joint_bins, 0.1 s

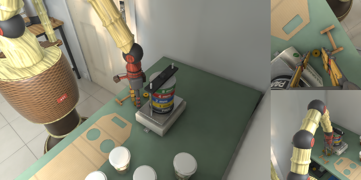R joints -20 34 26 94 0 27 -30, 558 193 29, -1 -1 -100, -77 64 1, 46. Torso joints 248. Base. Camera 943 -265 675, -47 56 -69, 81 59 -7

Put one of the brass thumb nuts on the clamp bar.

128 128 128 128 128 128 128 88 128 128 128 128
